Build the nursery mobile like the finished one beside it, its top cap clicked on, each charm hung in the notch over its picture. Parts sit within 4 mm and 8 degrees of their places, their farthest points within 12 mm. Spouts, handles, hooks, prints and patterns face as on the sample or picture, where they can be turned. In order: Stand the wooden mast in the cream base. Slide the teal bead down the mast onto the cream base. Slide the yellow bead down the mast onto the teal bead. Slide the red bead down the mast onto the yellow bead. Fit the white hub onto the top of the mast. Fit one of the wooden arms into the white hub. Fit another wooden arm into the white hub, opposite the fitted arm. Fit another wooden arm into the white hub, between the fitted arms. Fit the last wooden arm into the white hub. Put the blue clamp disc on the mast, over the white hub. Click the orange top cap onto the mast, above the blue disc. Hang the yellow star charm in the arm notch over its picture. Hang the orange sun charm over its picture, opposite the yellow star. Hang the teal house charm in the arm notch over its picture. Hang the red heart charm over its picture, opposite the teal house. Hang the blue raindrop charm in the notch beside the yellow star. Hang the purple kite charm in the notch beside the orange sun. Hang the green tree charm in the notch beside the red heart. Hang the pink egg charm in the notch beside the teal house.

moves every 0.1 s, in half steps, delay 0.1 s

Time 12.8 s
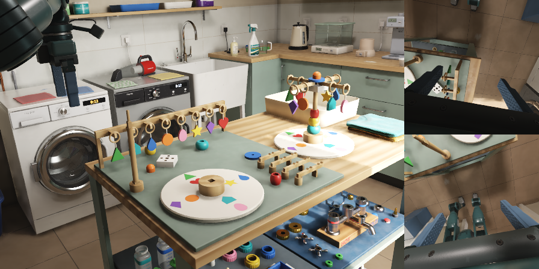C520 R423547450501600501553500416110e433506376 L392561531501600500447500585110e324525557

hold
R500494500 L500494500
R500480500e500482500 L500480500e500482500
R500464500e500464500 L500464500e500464500
R500454500e500456500 L500456500e500456500
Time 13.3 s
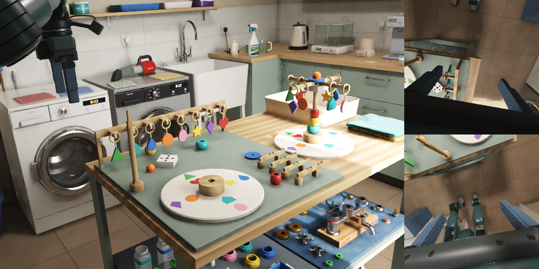C520 R424543450501600501554500416110e433502376 L392556531501600500447500585110e324521557

R500456500e500458500 L500456500e500458500
R500462500e500460500 L500462500e500460500
R500476500e501470499 L500476500e499470501
hold
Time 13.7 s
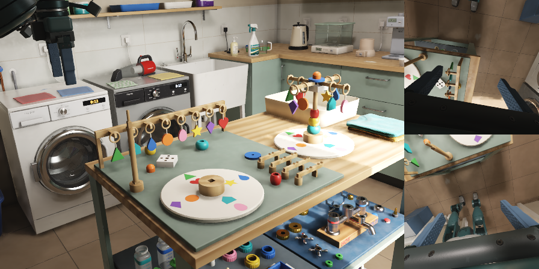C520 R423535450501600501554500416110e433494376 L392548531501600500447500585110e324513557

hold
R500502500
hold
hold
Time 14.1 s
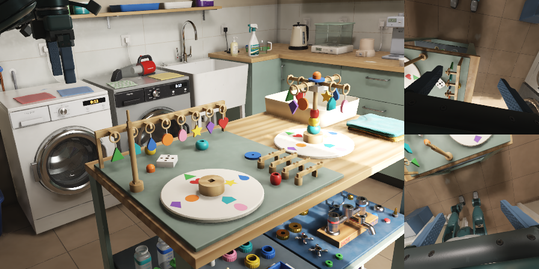C520 R423535450501600500554500416110e433494376 L392548531501600500447500585110e324512557

B501499499
B505495496
B512490491
B518484486
